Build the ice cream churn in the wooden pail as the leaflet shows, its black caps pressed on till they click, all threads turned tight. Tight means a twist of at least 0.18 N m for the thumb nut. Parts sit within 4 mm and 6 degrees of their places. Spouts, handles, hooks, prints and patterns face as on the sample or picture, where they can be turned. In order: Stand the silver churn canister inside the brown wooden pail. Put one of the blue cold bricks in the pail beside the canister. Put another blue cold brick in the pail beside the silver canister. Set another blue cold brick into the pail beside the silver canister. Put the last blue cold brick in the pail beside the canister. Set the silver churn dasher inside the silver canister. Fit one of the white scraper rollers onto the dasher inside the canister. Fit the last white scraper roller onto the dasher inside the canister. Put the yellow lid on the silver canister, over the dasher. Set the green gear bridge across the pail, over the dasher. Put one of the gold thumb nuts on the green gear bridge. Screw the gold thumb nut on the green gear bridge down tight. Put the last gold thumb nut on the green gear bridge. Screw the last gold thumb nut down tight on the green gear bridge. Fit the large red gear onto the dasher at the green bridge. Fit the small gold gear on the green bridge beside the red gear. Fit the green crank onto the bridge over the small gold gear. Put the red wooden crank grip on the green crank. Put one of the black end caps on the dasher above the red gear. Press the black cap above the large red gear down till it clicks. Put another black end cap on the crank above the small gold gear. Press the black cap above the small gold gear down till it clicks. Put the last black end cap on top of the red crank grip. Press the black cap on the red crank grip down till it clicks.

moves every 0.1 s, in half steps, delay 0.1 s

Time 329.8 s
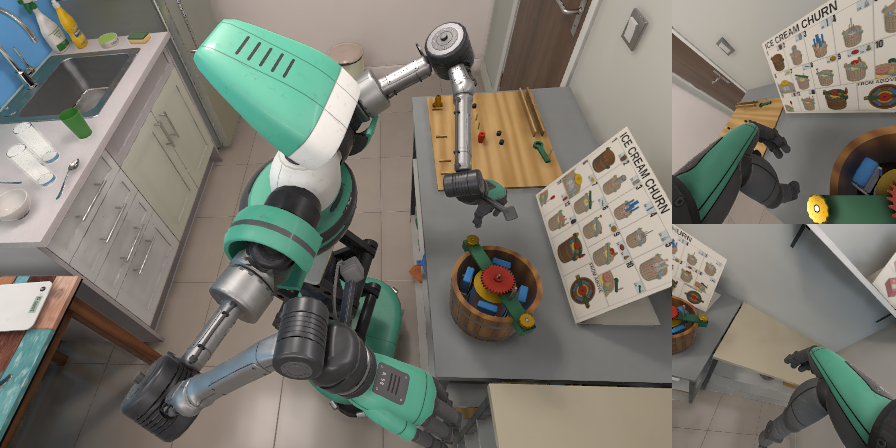C553 R505642277500600500595500468096t515488623i521606624m504606625r487607622l472604602e418647281 L568701396500600499426499433041t515482624i524425626m506426625r490460566l478461559e549627458

L503514620501486499500t500496500i500503500m500502500r500500499
L501516619501486501500t500501500i500499500m500499500r500500501l500500501
L501516619501486501500t500501500m500499500
L501514619501486501500
L501514619501486499500
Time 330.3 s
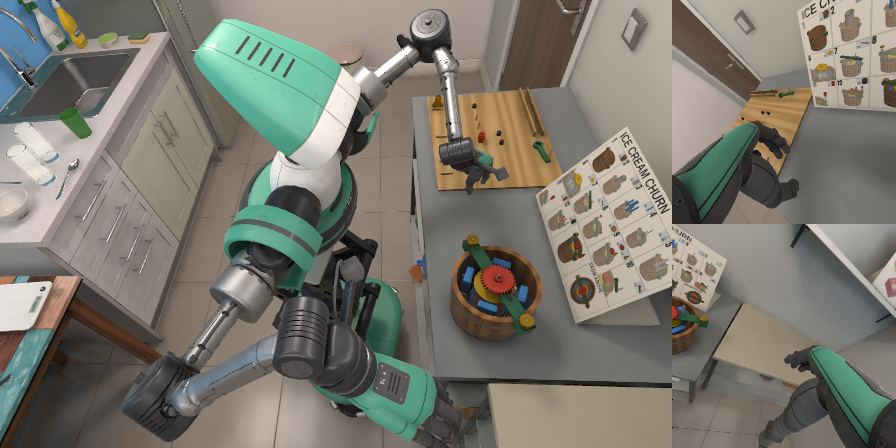C553 R505642277500600500595500468096t515488623i521606624m504606625r487607622l472604602e418647281 L568705426500600499434499425038t515480624i524426625m506426625r490460566l479461560e543632485

L501514619501486499500
L501516619501486499500
L500516617501486501500
L499516616501486501500
L500516617501486501500
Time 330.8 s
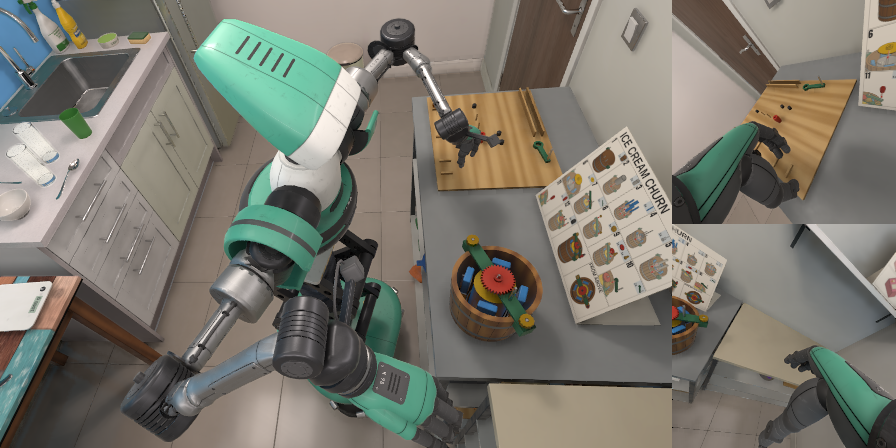C553 R505641277500600500595500468096t515488623i521606624m504606625r487607622l472604602e418647281 L568709458500600498444499417039t515480624i524426625m506426625r490460566l479461560e520652515

L501516619501486499500e393578549
Re500500500 L501514619501486499500e394556537
L501514622503486500500e401538524
L501516622503486500500e407538515
L504512619501486499500e418532507
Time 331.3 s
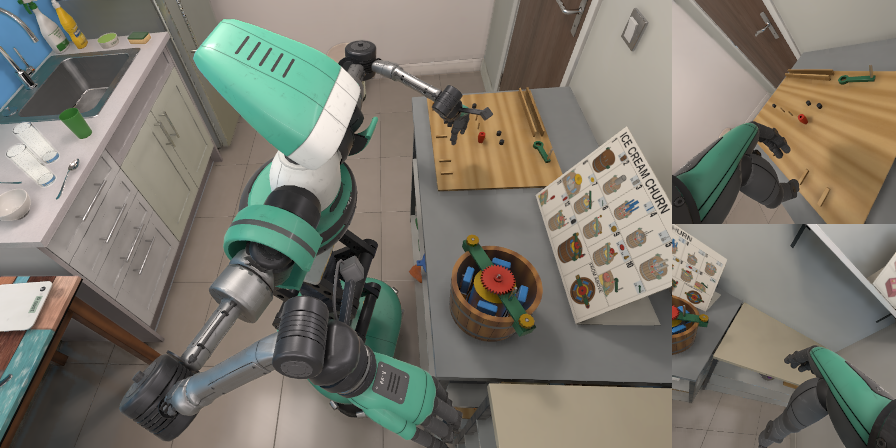C553 R505642277500600500595500468096t515488623i521606624m504606625r487607622l472604602e417647281 L568713485500600499453499412039t515480624i524426625m507426625r490460566l479461560e498665523

L501516619501486499500e429524501
L501516619501486499500e439516499
L500514617501486499500e450514496
L500516617503486500500e458510498
L503514617503486500500e473510496
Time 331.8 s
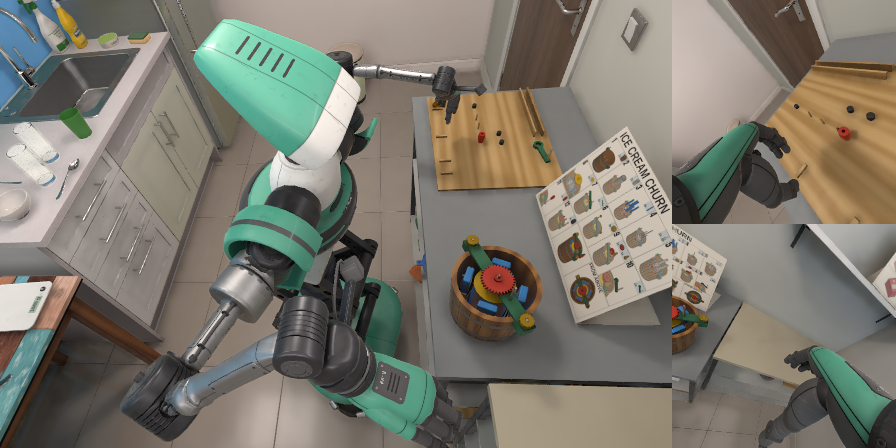C553 R505642277500600500595500468096t515488623i521606624m504606625r487607622l472604602e417647281 L568717515500600499464499407039t515480624i524426625m507426625r490460566l479461560e480671524

L503514617501486499500
L503514617501486499500
L501516616501486499500
L501518616500488500500e506502500
L503520609500488500500e511506500
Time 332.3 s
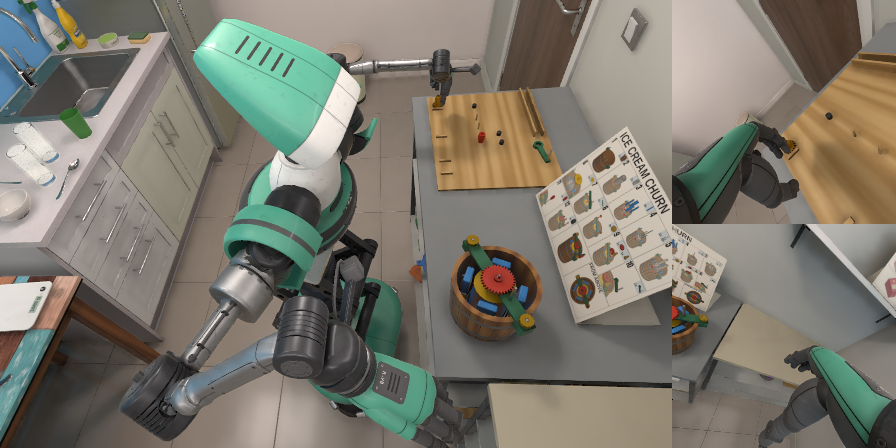C553 R505641277500600500595500468096t515488623i521606624m504606625r487607622l472604602e417647281 L567721544500600500475500403039t515480624i524426625m507426625r490460566l479461560e476672523

L504522602501488499500
L504524579501490499500
L503526554501494499500
L503522528
L503514511
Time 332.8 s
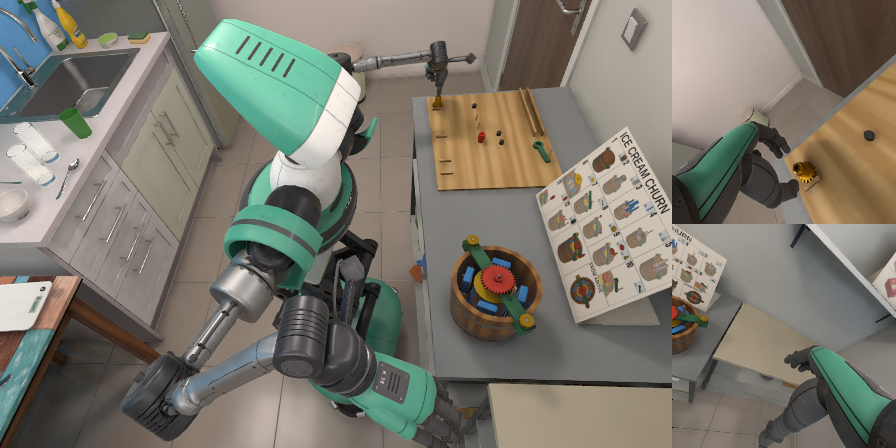C553 R505641277500600500595500468096t515488623i521606624m504606625r487607622l472604602e417647281 L567727565500600500483500401039t515480624i524426625m507426625r490460566l479461560e479672523

L501506501
hold
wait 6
L500500500
L500504500
L500510500
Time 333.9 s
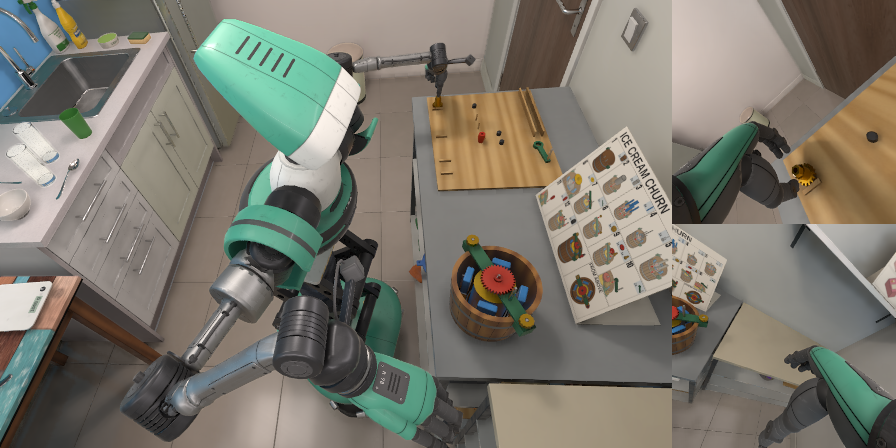C553 R505641277500600500595500468096t515488623i521606624m504606625r487607622l472604602e417647281 L568729566501600500483500401039t515480624i524426625m507426625r490460566l479461560e479672523

L499518499
L499524499
L499526499
L500526500
L500526500e504508499
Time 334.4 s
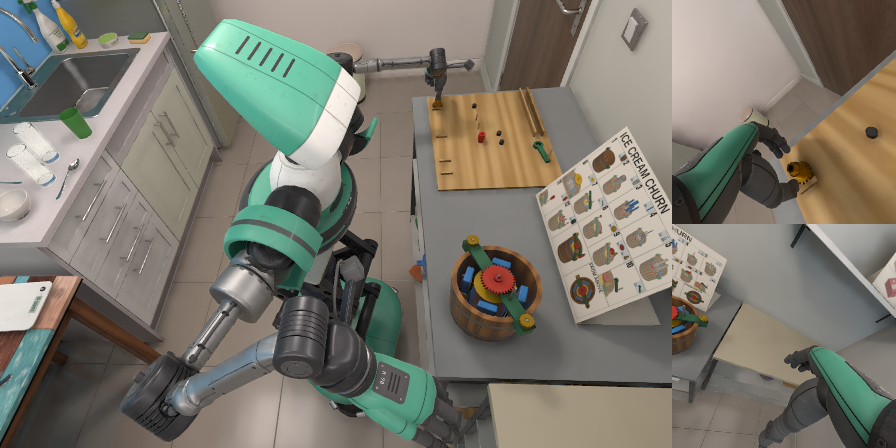C553 R505641277500600500595500468096t515488623i521606624m504606625r487607622l472604602e417647281 L567733565501600500483500401039t515480624i524426625m507426625r490460566l479461560e480672523

L501522499
L500518500
L500514500
L500508500
L500504500
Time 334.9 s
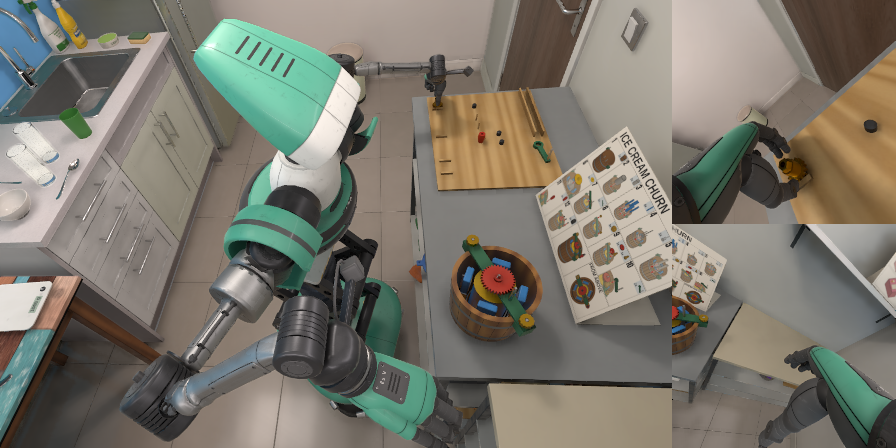C553 R505641277500600500595500468096t515488623i521606624m504606625r487607622l472604602e417647281 L567739565501600500483500401039t515480624i524426625m507426625r490460566l479461560e481673523

hold
hold
Lt500498500i500502500m500503500
Lt500496500i500505500m500505500
hold
Lt500496500i500505500m500505500
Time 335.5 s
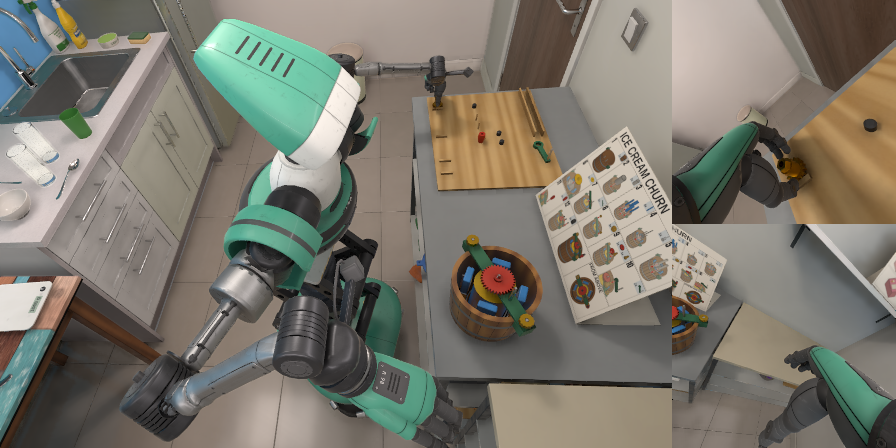C553 R505641277500600500595500468096t515488623i521606624m504606625r487607622l472604602e417647281 L567739565501600500483500401035t515478624i524428625m506428625r490460566l479461560e481673523

Lt500497500i500504500m500505500
Lt500497500i500504500m500505500
Lt500497500i500505500m500505500
Lt500497500i500505500m500505500
Lt500497500i500505500m500505500
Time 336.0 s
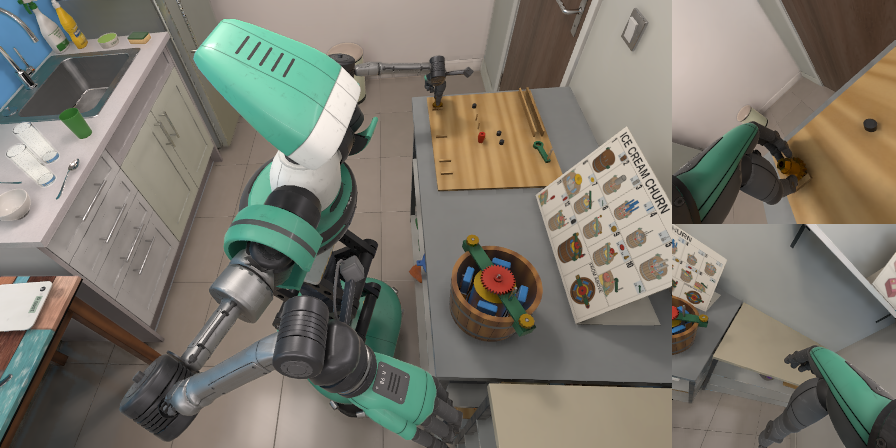C553 R505641277500600500595500468096t515488623i521606624m504606625r487607622l472604602e417647281 L567739565501600500483500401023t515474624i524435625m506436625r490460566l479461560e481673523

Lt500496500i500505500m500505500
Lt500501500i500503500m500505500
Lt500495499i499502499m500502499r500500499l500500499
Lt501487496i499504498m499504497r500500497l500500497
Lt501481494i499507497m499506496l501500497
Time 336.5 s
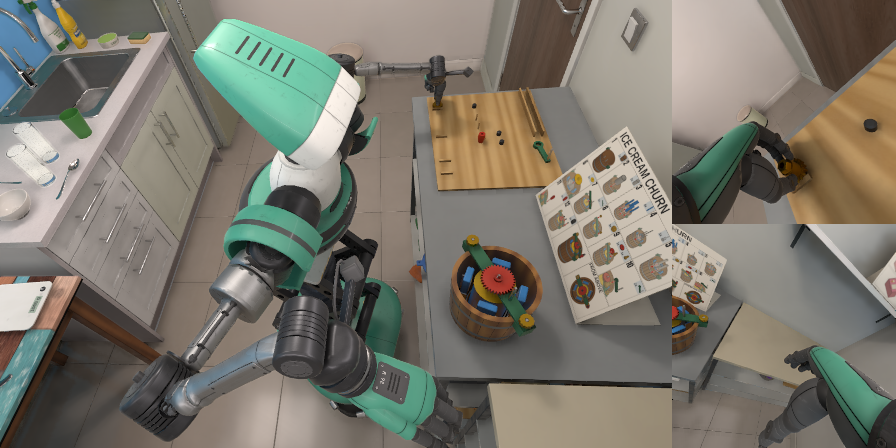C553 R505641277500600500595500468096t515488623i521606624m504606625r487607622l472604602e417647281 L567739565501600500483500401018t515473624i524439626m507441626r490460566l479461560e481673523

Lt501483495r500500497
Li499509497m500507497r500500497l501499497
Lr500500497
Lr500500497
Lr500500497l500500498
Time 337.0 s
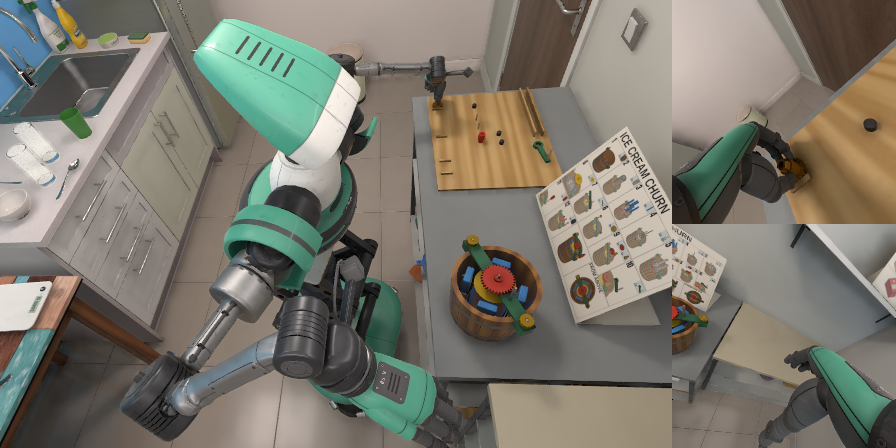C553 R505641277500600500595500468096t515488623i521606624m504606625r487607622l472604602e417647281 L567739565501600500483500401015t515470624i524440625m506441625r490460561l479460555e481673523

hold
Lr500499497l500499498
hold
L500496500
L500488500r499499499l500499499
L500474500
L499458499
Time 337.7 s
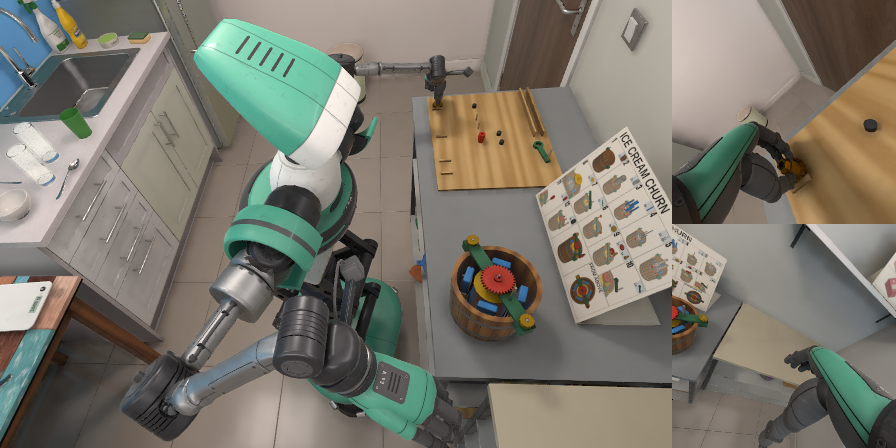C553 R505641277500600500595500468096t515488623i521606624m504606625r487607622l472604602e417647281 L567739565501600500483500401015t515470624i524440625m506441625r490459557l479459552e481673523

L499448499r500499499
L499450499
L501460499
L501476499
L500488500
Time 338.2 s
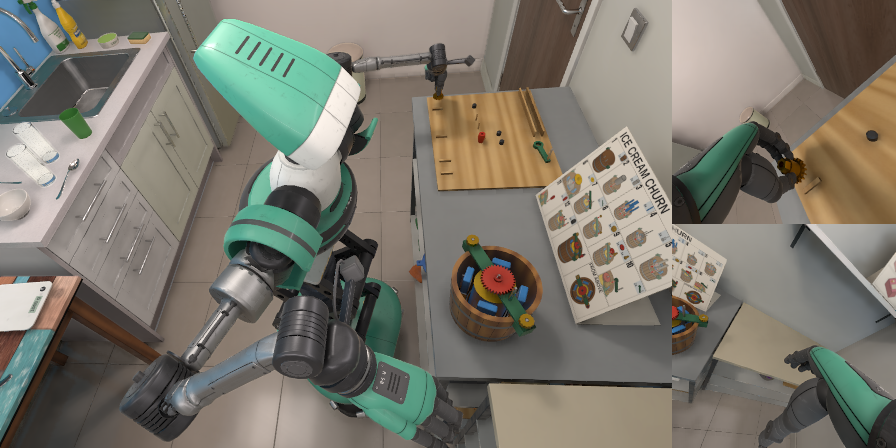C553 R505641277500600500595500468096t515488623i521606624m504606625r487607622l472604602e417647281 L567728565501600500483500401015t515470624i524440625m506441625r490458556l478458551e479672523

L500496500
hold
hold
L500496489500506500500
L500492475500512500500e486510497
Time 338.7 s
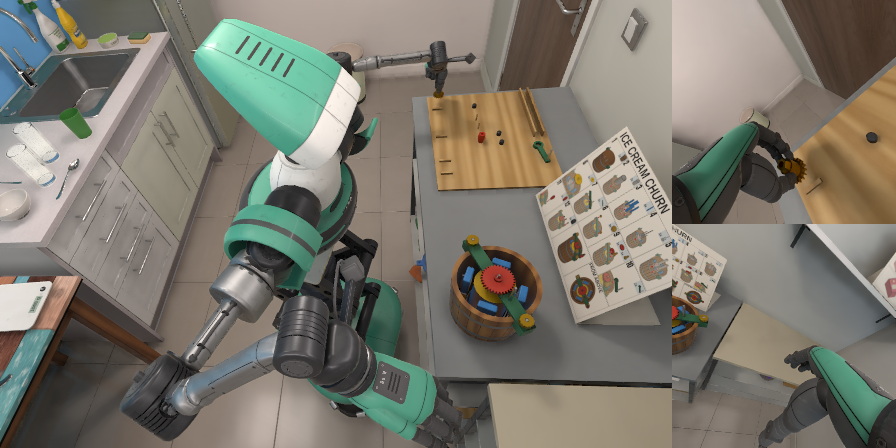C553 R505641277500600500595500468096t515488623i521606624m504606625r487607622l472604602e417647281 L567727565501600500483500401015t515470624i524440625m506441625r490458556l478458551e479672524

L499488455500522500500
L501484436500530500500
L501482422500538500500
L500482417500540500500
L499482418500540500500e470506493
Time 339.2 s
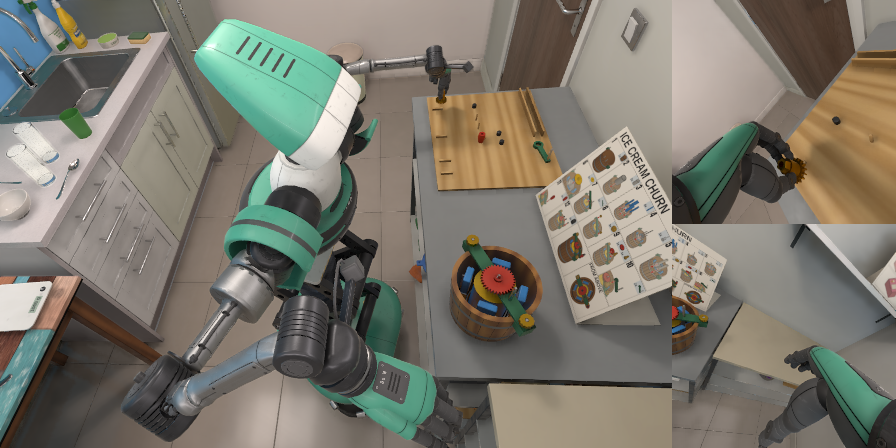C553 R505641277500600500595500468096t515488623i521606624m504606625r487607622l472604602e418647281 L568724551501600500460501408015t515470624i524440625m506441625r490458556l478458551e473673523

L499482418500540500500
L500484417499540499500
L500484417499540501500
L500482417499538501500e483498497
L502480418500538500500e486500497
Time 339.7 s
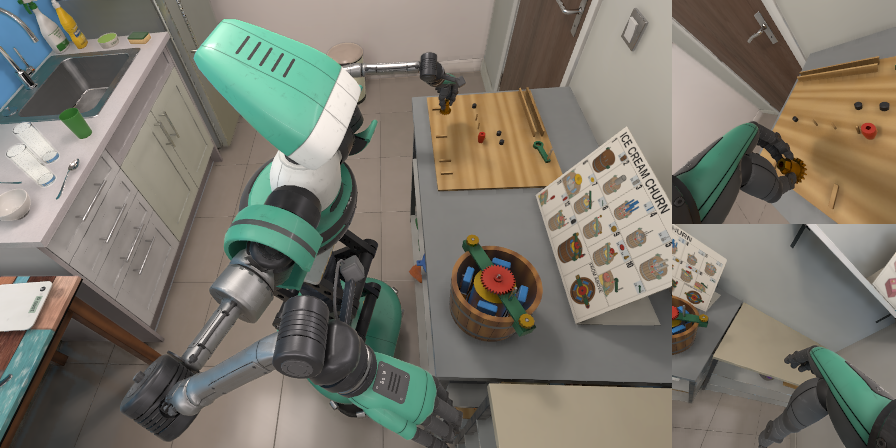C553 R505641277500600500595500468096t515488623i521606624m504606625r487607622l472604602e417647281 L568720530501600501431501427015t515470624i524440625m506441625r490458556l478458551e466673521

L502482418499540499500e490504496
L500482419499540501500e493502499
L499482418499540501500
L500482417500540500500t502484495i498509497r500499500
L500482417500540500500
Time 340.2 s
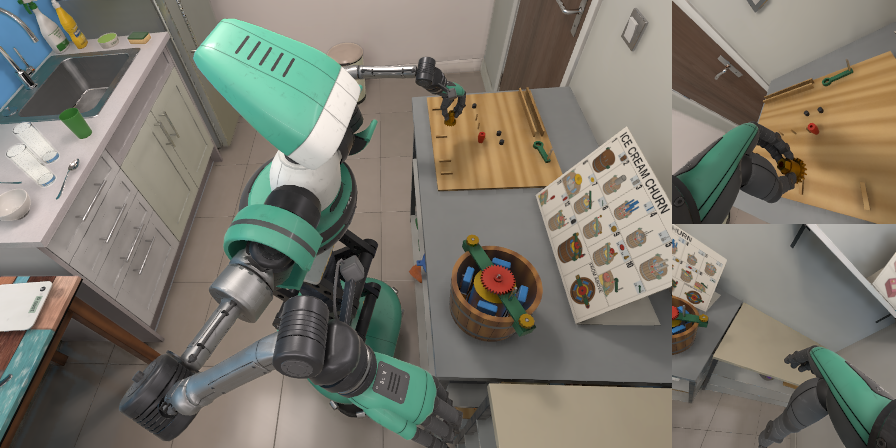C553 R505641277500600500595500468096t515488623i521606624m504606625r487607622l472604602e417647281 L569715509501600500411501455015t515470624i524440625m506441625r490458556l478458551e464673521

L500482417499540501500e513496504
L500482417497540500500e517500503
L502482418499540499500e518502504
L502482418500540500500e527496507
L499482418500538500500e530494507
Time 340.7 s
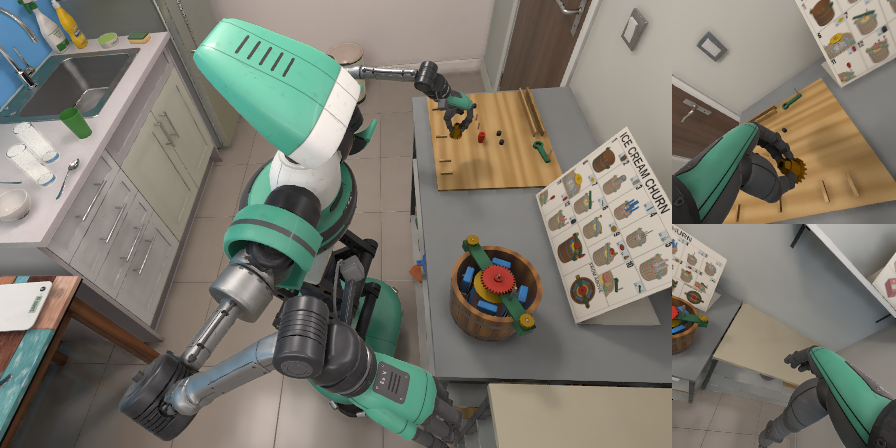C553 R505641277500600500595500468096t515488623i521606624m504606625r487607622l472604602e417647281 L569711489502600500401502488015t516470624i524440625m506441625r490457556l478458551e467672522

L500480417500538500500e537490508
L500480417500540500500e540492508
L502482418499540501500
L502482418499540501500
L502482418500540500500
